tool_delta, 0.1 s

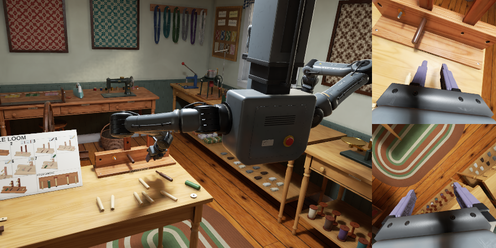R 695 454 1630, -10 99 11, 9 -10 99, 94. L -155 725 1471, -39 77 51, 81 1 59, 34. Base. Camera 836, 2 33 95, 100 -6 0

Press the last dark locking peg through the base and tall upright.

R500500500 L462525485505503494500 B500500500
